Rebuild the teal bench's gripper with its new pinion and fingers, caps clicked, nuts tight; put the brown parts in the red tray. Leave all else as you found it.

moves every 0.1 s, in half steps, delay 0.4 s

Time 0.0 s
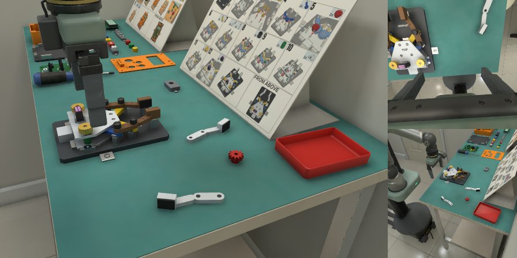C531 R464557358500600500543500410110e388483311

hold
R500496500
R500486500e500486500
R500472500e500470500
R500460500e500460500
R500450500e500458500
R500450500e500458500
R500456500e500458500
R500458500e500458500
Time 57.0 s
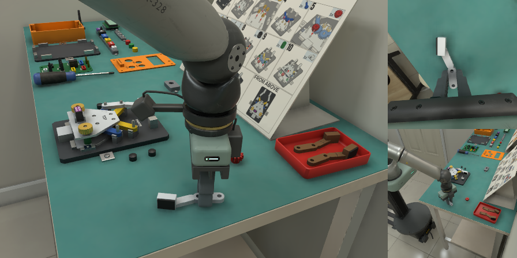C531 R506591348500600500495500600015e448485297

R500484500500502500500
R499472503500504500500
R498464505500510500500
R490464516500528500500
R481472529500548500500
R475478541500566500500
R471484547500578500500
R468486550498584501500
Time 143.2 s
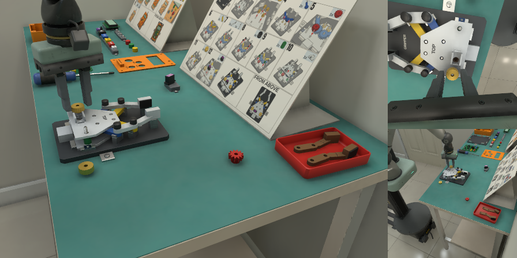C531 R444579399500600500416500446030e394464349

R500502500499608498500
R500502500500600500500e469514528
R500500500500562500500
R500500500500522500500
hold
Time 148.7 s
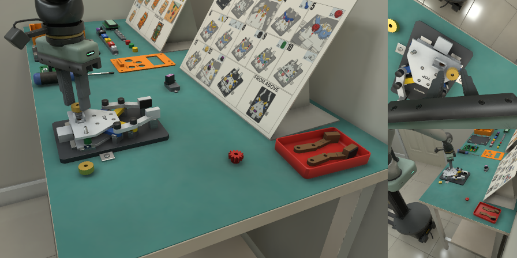C531 R444579399501600500415501553031e426468327

R500500500500608500500
R500500500500608500500
R500500500500608500500
R500498500500608500500
R500500500500608500500
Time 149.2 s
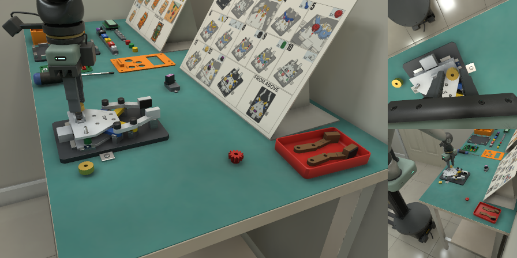C531 R444579399500600500499500600031e418465332

R500500500500608500500
R500500500500608500500
R500500500500610500500
R500500500498610501500
R500500500498608501500
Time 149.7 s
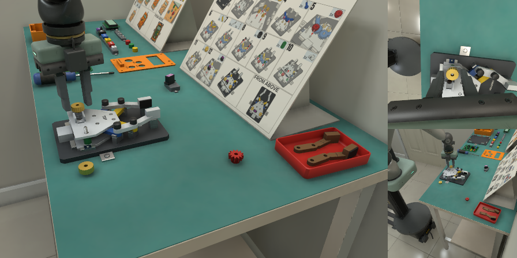C531 R444579399500600500585500552031e412464336

R500500500500608500500
R500500500500608500500
R500500500500608500500e472500520
R500502500500608500500
R498502501500608500500
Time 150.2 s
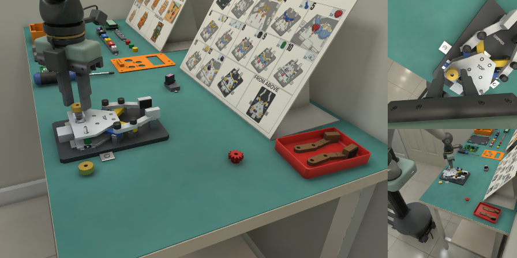C531 R444579399500600500588500452031e405463341

R500500500500608500500
R500500500500608500500
R500500500500608500500
R500500500500608500500
R500500500500608500500
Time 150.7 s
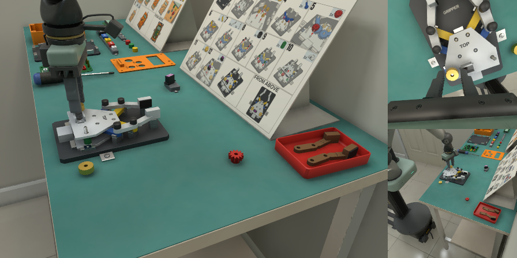C531 R444579399500600500504500400031e399463346

R500500500500608500500
R500500500500608500500
R500500500500608500500
R500500500500608500500
R500500500500610500500
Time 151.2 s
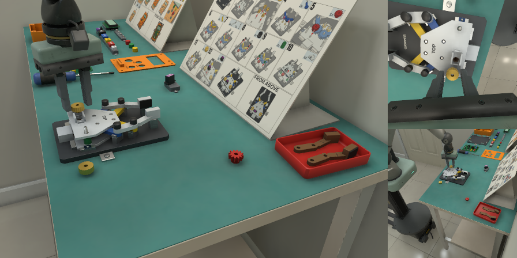C531 R444579399500600500416500446031e393464350

R500502500500608500500
R500502500500600500500e464518531
R500500500500562500500
R498500501499522498500
hold
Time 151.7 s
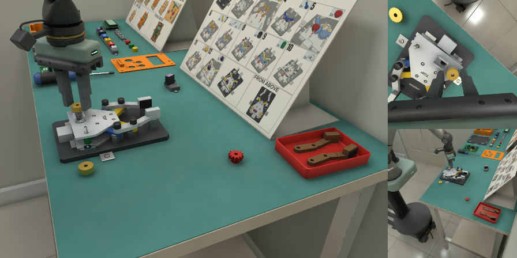C531 R444579399500600500411500545031e386466356

hold
R500500500500498500469
hold
hold
hold
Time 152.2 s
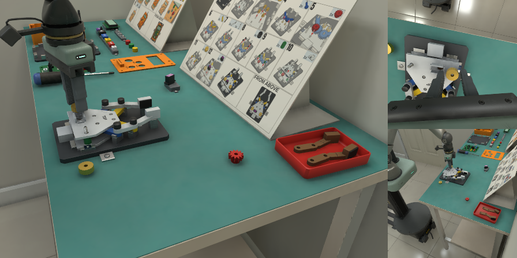C531 R444579399501600500434501575031e381468360

R500500500500492500500
R500500500500454500500
R500500500500414500500
R500500500498396501500
R500500500498392501500
R500500500500390500500
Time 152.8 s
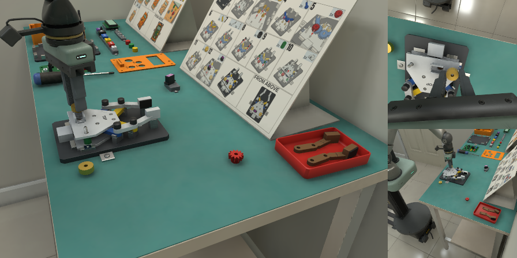C531 R444579399501600500432501573023e381468360

R500500500501392502500
R500500500501392502500
R500500500500392500500
R500500500500392500500
R500500500500392500500
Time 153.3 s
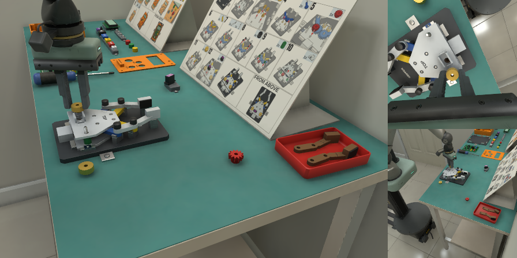C531 R444579399501600500401501488023e388465354

R500500500500392500500
R500500500500392500500
R500500500500390500500
R500500500498390501500
R500500500498392501500
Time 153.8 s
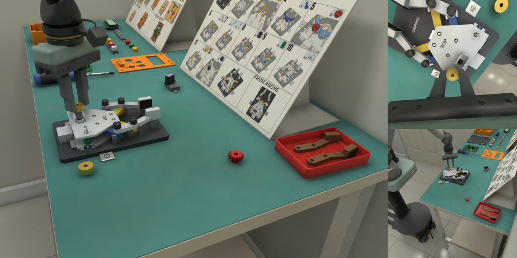C531 R444579399501600500460501409023e395463348

R500500500500392500500
R500500500500392500500
R500500500500392500500
R500500500500392500500
R500500500500392500500
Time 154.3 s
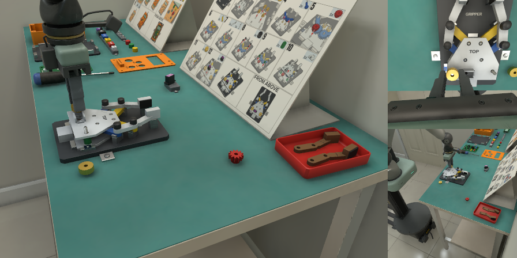C531 R444579399500600500558500419023e401463343

R500500500500390500500
R500500500500392500500e517502490
R500500500500392500500
R500500500500392500500
R500500500500392500500
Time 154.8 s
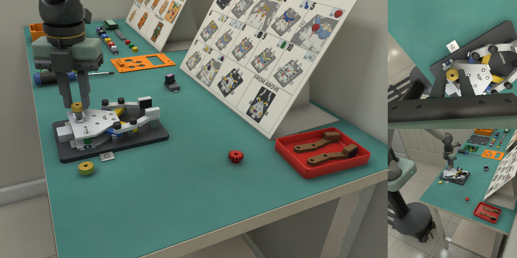C531 R444579399500600500600500509023e408463339

R500500500500392500500
R500500500500392500500
R500500500500390500500
R500500500500390500500
R500500500500392500500
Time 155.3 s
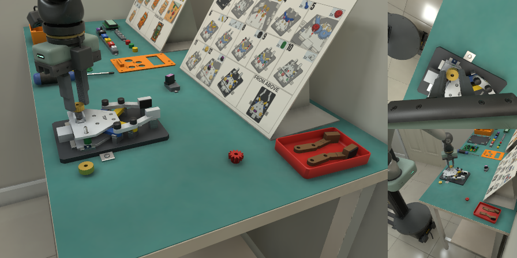C531 R444579399500600499543501590023e413464335

R500500500500392500500
R500500500500400500500
R500500500500438500500
R500500500500478500500
hold
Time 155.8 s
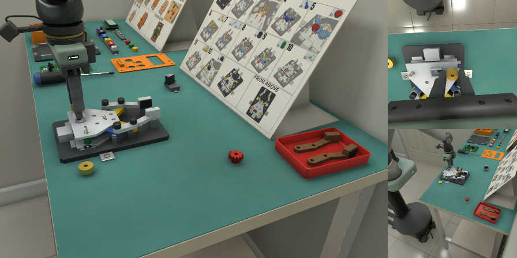C531 R444579399500600500444501583023e421466330

hold
R500500500500500500510
R500500500500500500507
hold
hold
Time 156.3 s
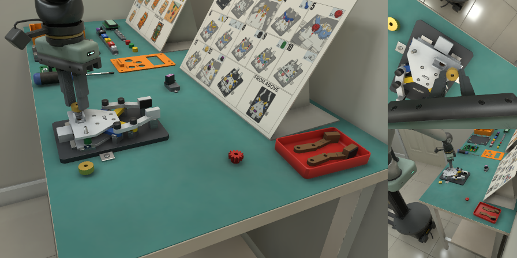C531 R444579399500600500412501547023e425468327

R500500500500508500500
R500500500500546500500
R500500500500586500500
R500500500500606500500
R500500500500610500500
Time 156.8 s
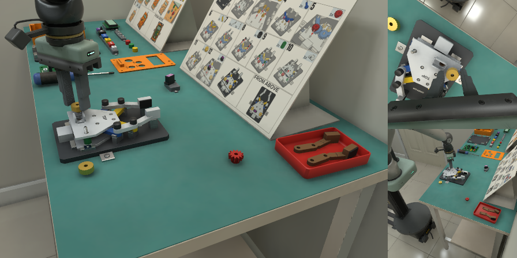C531 R444579399500600500412500548030e425468327

R500500500500608500500
R500498500500608500500
R500500500500608500500
R500500500500608500500
R500500500500608500500
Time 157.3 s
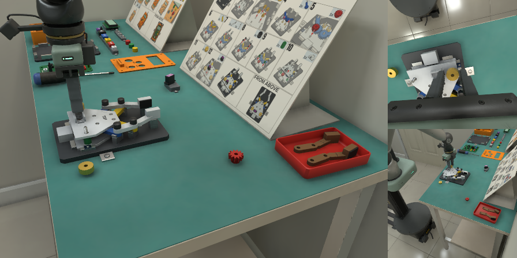C531 R444579399500600500479500598030e419466331

R500500500500608500500
R500500500500608500500
R500500500498608501500e470496521
R500500500498608501500
R500500500500608500500
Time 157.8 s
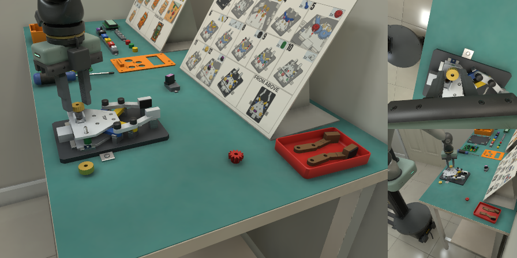C531 R444579399500600500566500575030e412464336

R502500499500610500500
R500500500500610500500
R498500501500608500500
R500500500500608500500
R500502500500608500500
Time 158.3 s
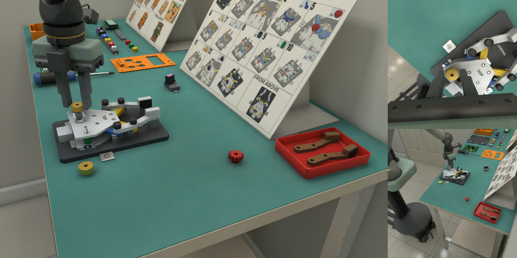C531 R444579399500600500596501472030e405463341

R500502500500608500500
R500500500500608500500
R500500500500608500500
R500500500500608500500
R500500500500608500500
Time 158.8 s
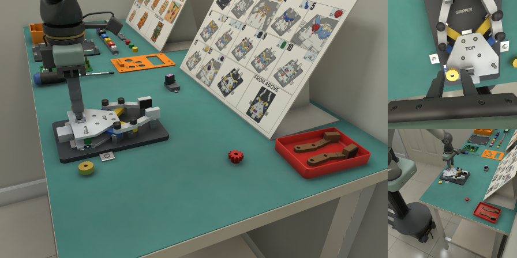C531 R444579399500600501524501403030e399463345

R500500500500608500500
R500500500500608500500
R500500500500608500500
R500500500500608500500
R500500500500608500500
